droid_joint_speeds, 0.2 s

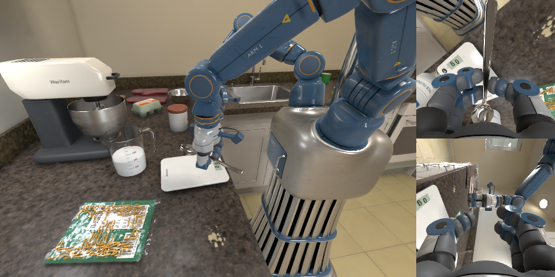R joints 25 49 19 115 66 61 -157, 420 12 1108, 0 100 0, 0 0 100, 30, tips 0 -27 116, 15 25 117, -15 26 117. L joints 22 34 19 102 -31 51 -98, 471 228 1041, -4 -13 -99, 39 91 -14, 2, tips 0 13 106, 16 -12 109, -15 -11 109. Torso joints 275. Camera 489 649 1343, -3 -87 -50, -100 4 0

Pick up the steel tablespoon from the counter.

[0.00, 0.00, 0.00, 0.00, 0.00, 0.00, 0.00, 0.74, 0.000, 0.000, 0.000, 0.000, 0.000, 0.000, 0.000, 0.000, 0.000, -0.32, -0.05, 0.02, -0.12, 0.38, 0.19, 0.80, 1.00, 0.000, 0.000, 0.000, 0.000, 0.000, 0.000, 0.000, 0.000, 0.000, 0.000]
